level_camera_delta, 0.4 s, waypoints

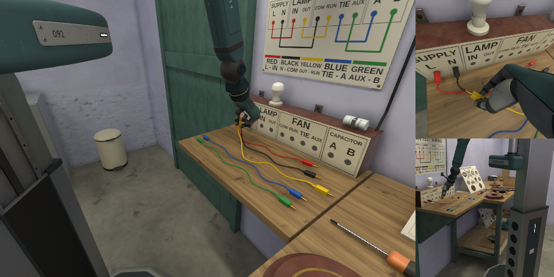R 120 297 700, -28 84 46, 90 40 -18, 3, tips 15 33 125, 16 57 126, 6 45 63. Base. Camera 368, -1 45 89, 100 2 0

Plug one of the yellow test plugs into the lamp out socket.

R534504475501546520498t502509498i501492498m500500500 B500500500
